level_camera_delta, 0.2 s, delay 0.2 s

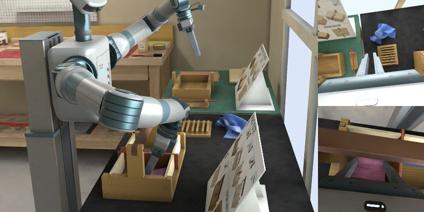R -66 699 1384, -42 91 6, 17 2 99, 96. L 164 415 2038, 30 95 -5, -12 -1 -99, 18. Base. Camera 1559, -1 31 95, 100 3 0

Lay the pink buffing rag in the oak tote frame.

R500498500500500500501 L508508495500494501500 B500500500
